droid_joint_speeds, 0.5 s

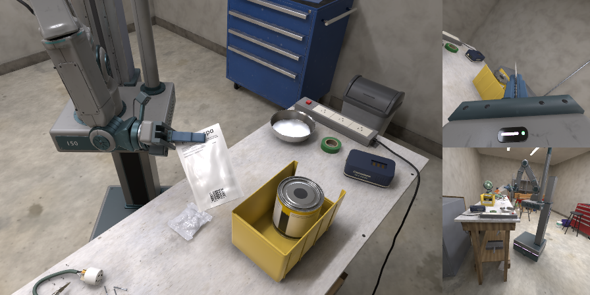R joints -11 29 15 142 123 83 -46, 376 350 1114, 16 98 8, 62 -17 76, 3. Torso joints 569. Camera 933 396 1589, -74 0 -67, -1 100 1

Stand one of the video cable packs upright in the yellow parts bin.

[-0.10, -0.27, 0.16, -0.27, 0.52, -0.69, 0.79, 1.00, 0.000]
